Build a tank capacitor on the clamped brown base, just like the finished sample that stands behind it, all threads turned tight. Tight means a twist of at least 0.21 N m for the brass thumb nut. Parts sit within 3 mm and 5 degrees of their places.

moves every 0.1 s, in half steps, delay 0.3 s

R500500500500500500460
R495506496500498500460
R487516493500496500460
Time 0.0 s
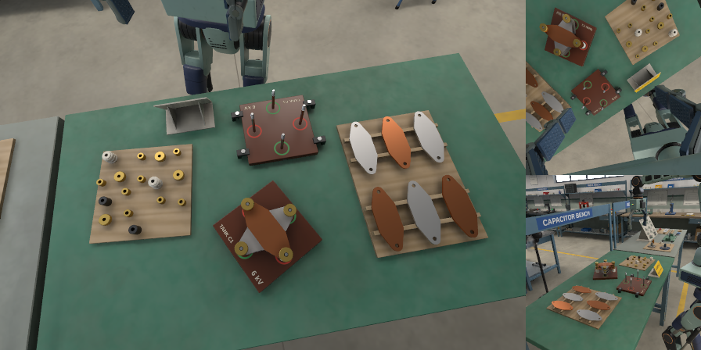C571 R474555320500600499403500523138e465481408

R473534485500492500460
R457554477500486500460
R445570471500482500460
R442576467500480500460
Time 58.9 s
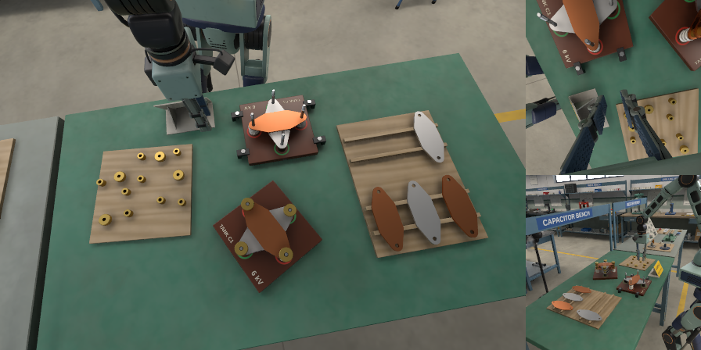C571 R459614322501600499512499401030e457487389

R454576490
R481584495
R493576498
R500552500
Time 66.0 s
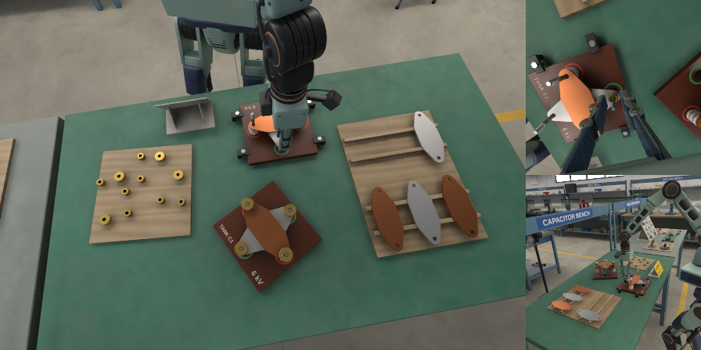C571 R511630318500600499510499401027e482499376

R407478458502504499500
R400494455500504500500e469504486
R397502458501504502500
R398500455
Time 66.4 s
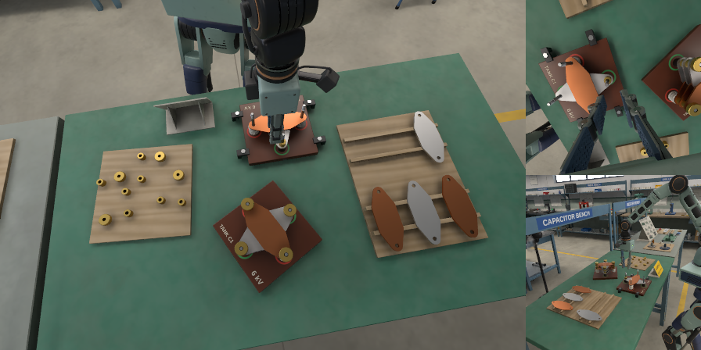C571 R503615315500600499509499400030e475493381

R396500453500504500500
R398502455
R399500454498504501500
R398500455
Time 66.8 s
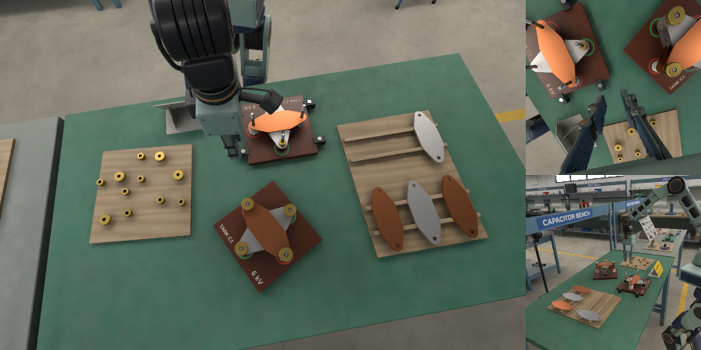C571 R481614305500600500507500400030e468495377

R398500455498504501500
R400500455
R399502457500504500500
R399502457
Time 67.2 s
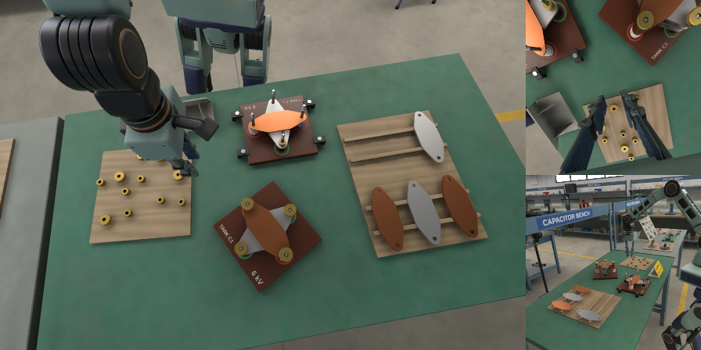C571 R458614295500600500504500400030e459499371

R396508453498504501500
R400518455e461550462
R412542461498502501500
R427564467498504501500
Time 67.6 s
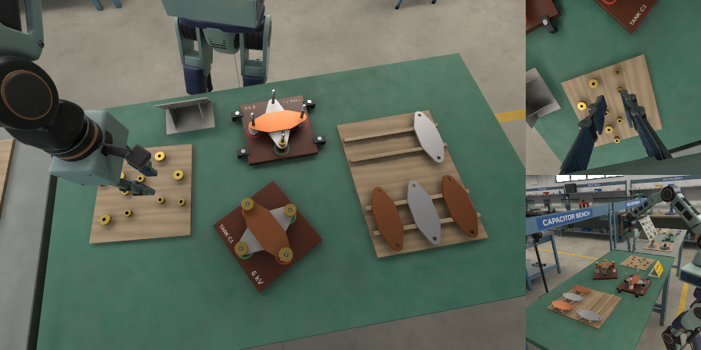C571 R432614284501600500501500400030e446509361

R451576479
R477574490498502501500
R496556495
R499536498
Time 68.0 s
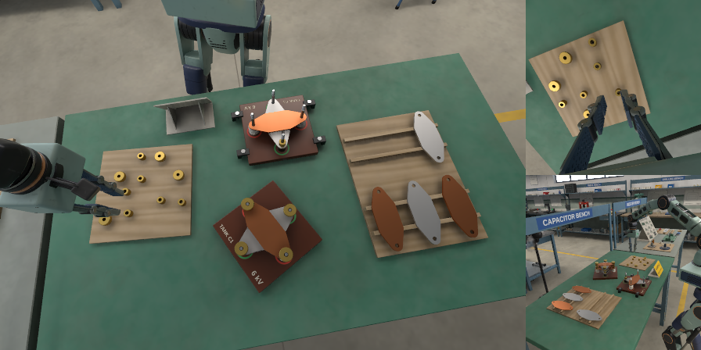C571 R416622276501600500499500400030e439520354

R500516500
hold
hold
hold
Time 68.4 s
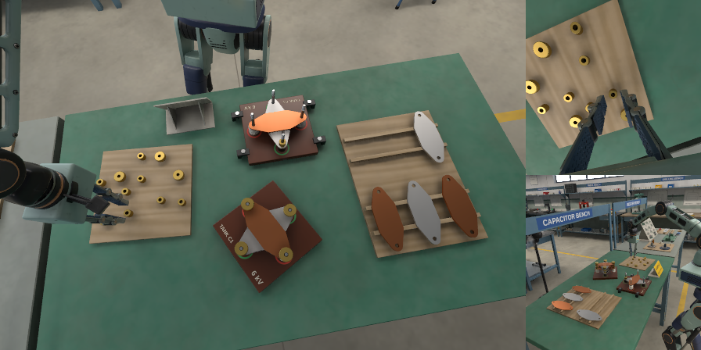C571 R413635275500600500498500400030e437528350

R500514500
R500526500
R500530500
R501524502
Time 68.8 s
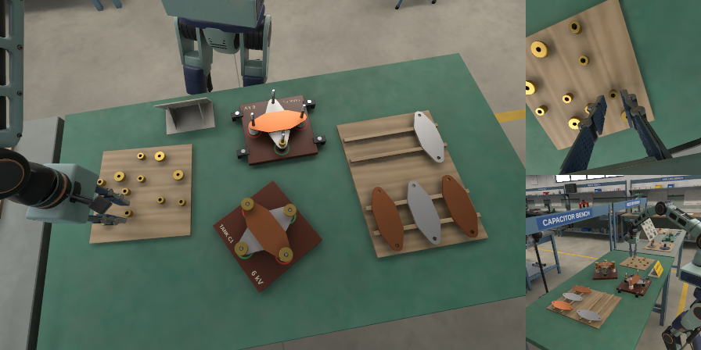C571 R413635275500600499498499400030e437527351

R500514500
hold
R500500500
hold
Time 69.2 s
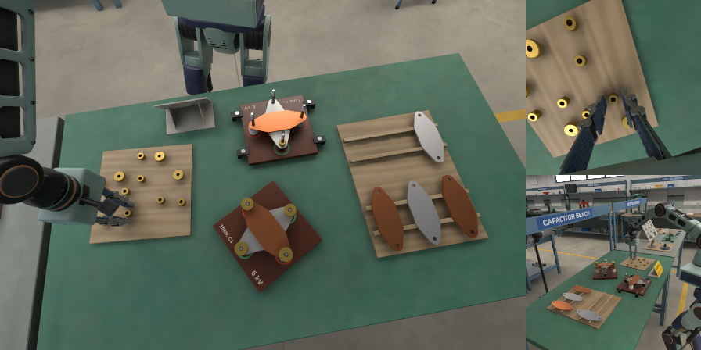C571 R413641275500600499498499400030e436530349

R500500500500500500470
hold
hold
hold
hold
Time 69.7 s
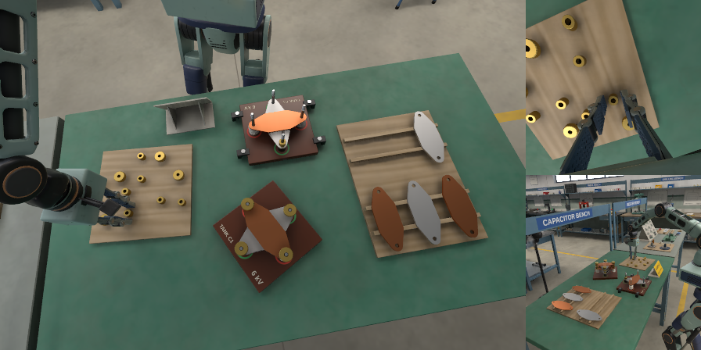C571 R413641275500600499498499400029e436530349

hold
R500498500
R500486500
R500468500
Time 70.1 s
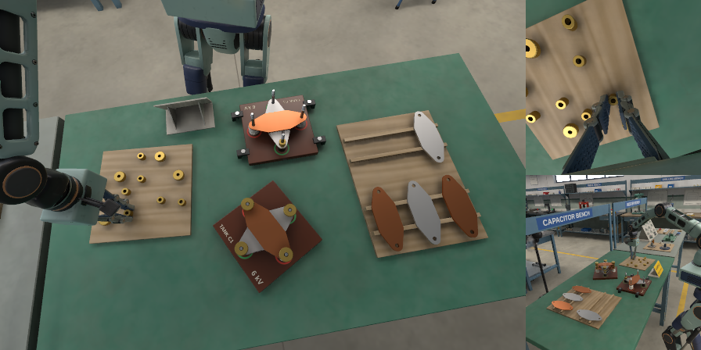C571 R413641275500600499498499400016e436530349

R503440500
R506418505
R521408517
R537414529
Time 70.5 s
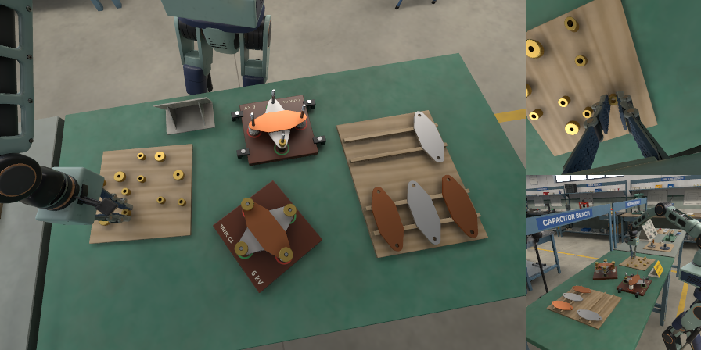C571 R413637275500600499498499400016e437527351

R557432545
R572456558e546430548
R580476565
R581490566
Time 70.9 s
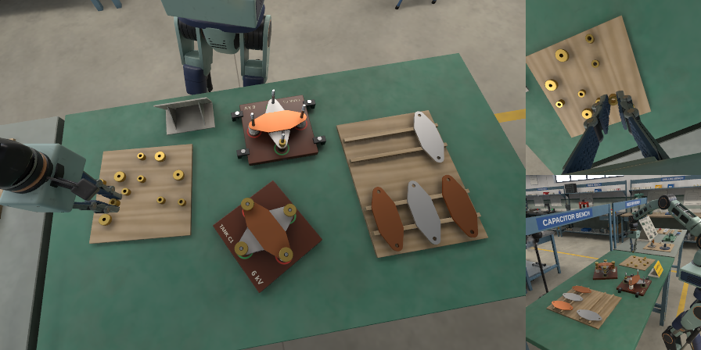C571 R417620278500600498498498400016e440516357

R581498566
R584500567
R585500568
R581500566
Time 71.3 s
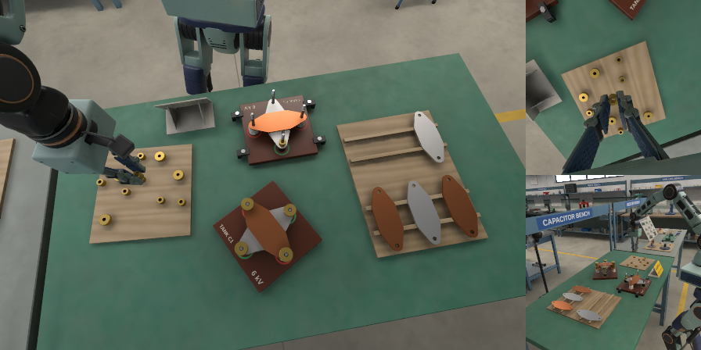C571 R436613294500600499498499400016e452499371

R581500566
R582500568
R584500567
R583500565
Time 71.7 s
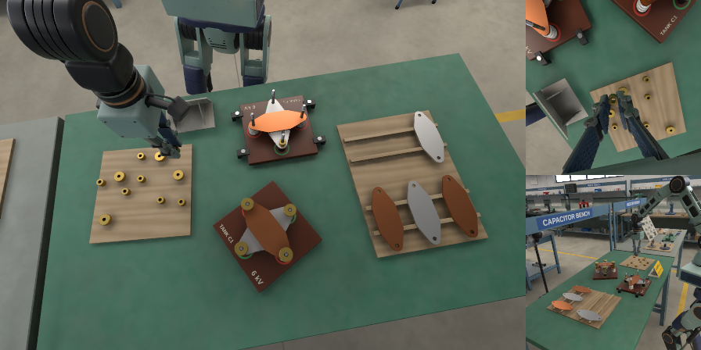C571 R454613309500600499498499400016e459491382

R582500568
R582498568
R581498566
R583500565
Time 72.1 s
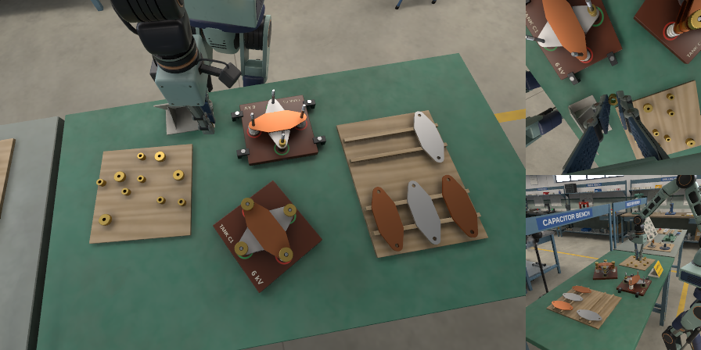C571 R470614322500600499498499400016e463487389

R583500565
R579502563
R569508558
R555514546
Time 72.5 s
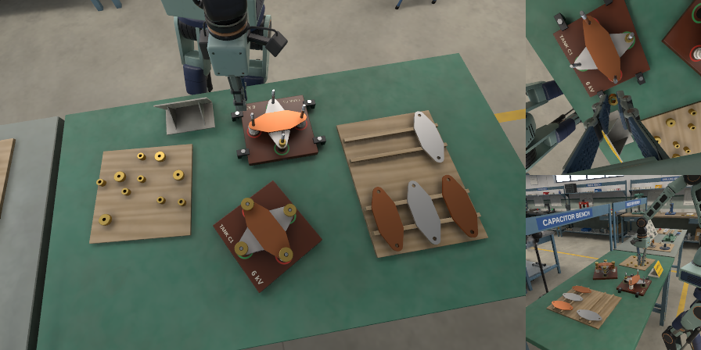C571 R491613338500600499498499400016e468483400

R533518527
R514520512
R504512502
R500504500
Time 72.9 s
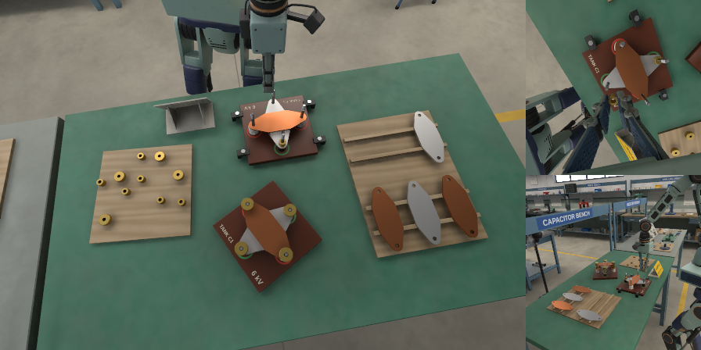C571 R505616350500600499498499400016e472483402

hold
hold
R500508500
R500516500
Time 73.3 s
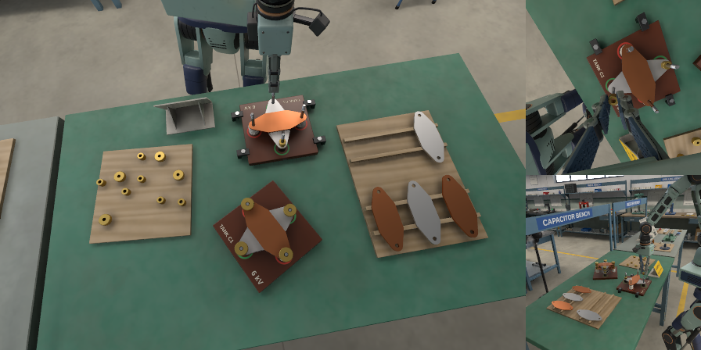C571 R506618351500600500498500400016e472484401

R500518500
R500518500
R499528498e517510487
R499540498e523514477
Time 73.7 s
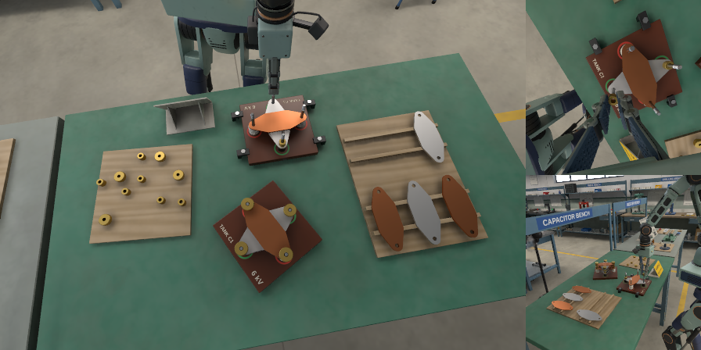C571 R506621351500600500498500400016e473484399

R500544500e521516471
R500542500e518516471
R500532500e513514477
R500520500e507508487
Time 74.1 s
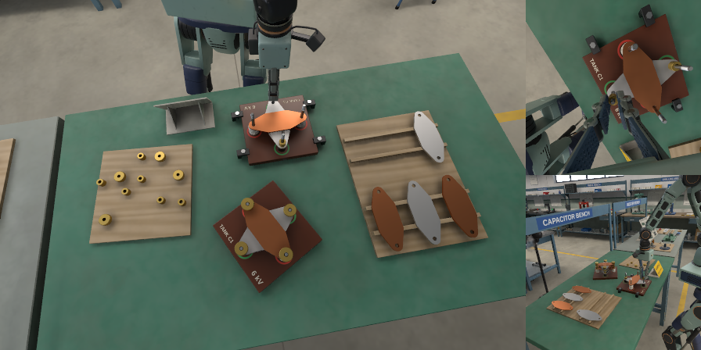C571 R506628350500600500498500400016e477487394

Re504504495
R500502500
hold
hold
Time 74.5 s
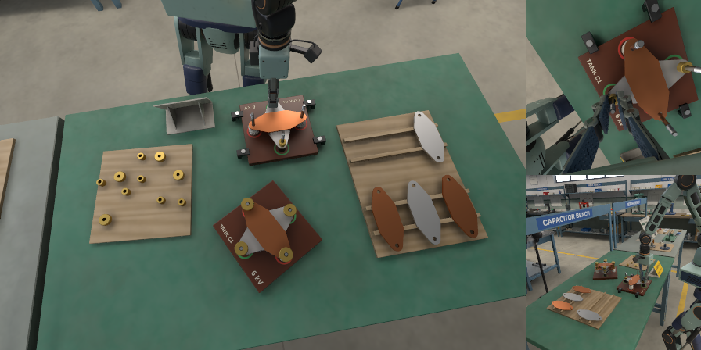C571 R506633350501600500498500400016e479490390

R500502500500500500511
hold
hold
hold
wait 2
